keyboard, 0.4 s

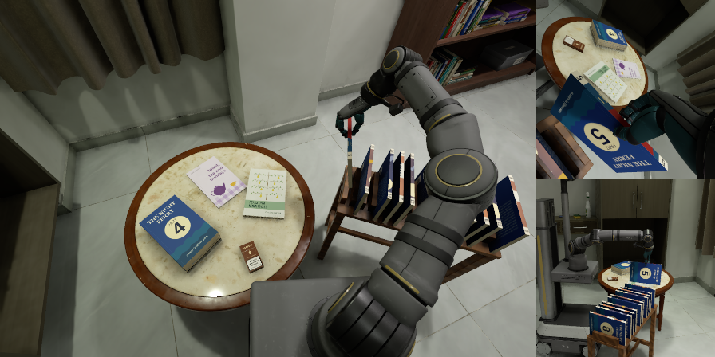R 235 511 547, 21 98 -3, -96 21 16, 5, tips 13 29 104, 20 47 105, 4 47 105. Base. Camera 1235, 0 80 60, 100 0 0

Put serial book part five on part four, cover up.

> a73 f38 w9 k1 q9 l16 x5
